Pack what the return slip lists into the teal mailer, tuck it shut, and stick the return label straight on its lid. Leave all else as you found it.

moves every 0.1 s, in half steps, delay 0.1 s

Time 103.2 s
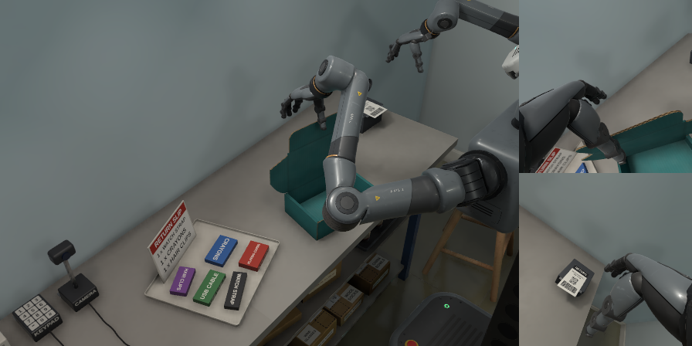C540 R613725656500600500429500571096t517487622i529606624m506607625r482607621e716703636 L525721571501600500571499429096t517513622i529394623m506393625r482393621e541720476

hold
R500494500 L500494500
R500482500e500482500 L500482500e500482500
R500466500e500464500 L500466500e500466500
R500452498e500454500 L500452498e500454500
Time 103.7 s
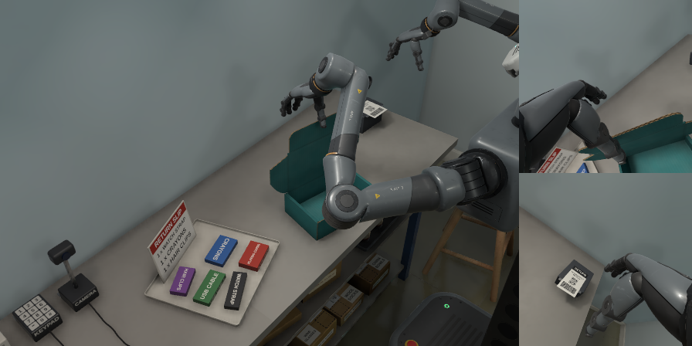C540 R613723657500600500429500571096t517487622i529606624m506607625r482607621e716702636 L524718571501600500571499429096t517513622i529394623m506393625r482393621e541718476

R502448498e498456500 L502448498e500454502
R500452500e498458500 L500452500e500456502
R500460500e500462500 L500460500e500460502
R500464500e500464500 L500464500e500462500
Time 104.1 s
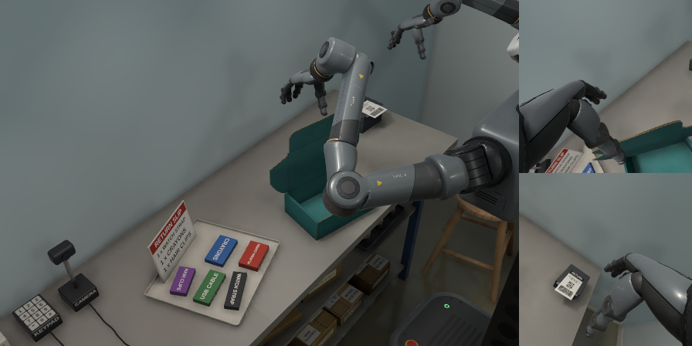C540 R613712656500600500429500571096t517487622i529606624m506607625r482607621e716692636 L525707571501600500571499429096t517513622i529394623m506393625r482393621e541708477

R500464500e500464500 L500464500e500464500
R500472500e502466500 L500472500e502468496
Re504476500 Le500480496
hold
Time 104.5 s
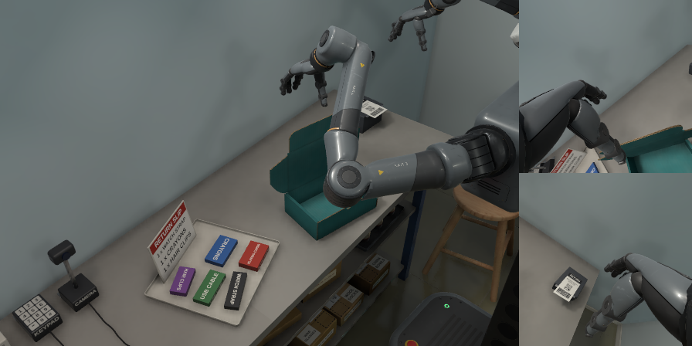C540 R613706656500600500429500571096t517487622i529606624m506607625r482607621e716685636 L525701571501600500571499429096t517513622i529394623m506393625r482393621e541701477

hold
hold
hold
B501500502
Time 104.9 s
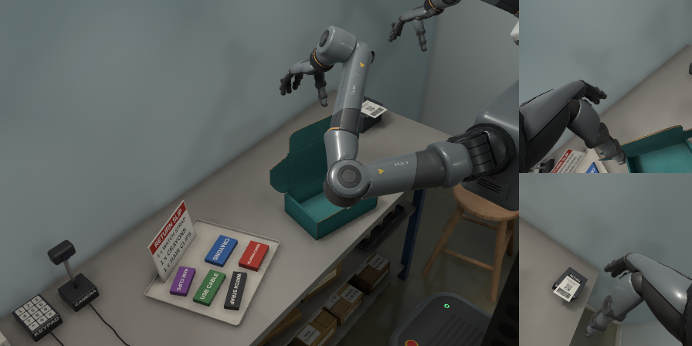C540 R613706656500600500429500571096t517487622i529606623m506607625r482607621e716684636 L525701571501600500571499429096t517513622i529394623m506393625r482393621e541700476

B504500513
B508500530
L496502498 B512500543
R492500498 B512501543
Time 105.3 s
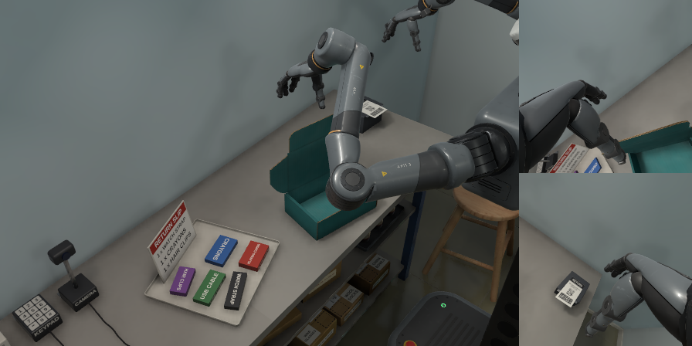C540 R604706655499600500426499567096t517487622i529606623m506607625r482607621e711684639 L521701565500600500575500433096t517513622i529394623m506393625r482393621e541700473

B508500529
hold
R512496501 L510494501
hold
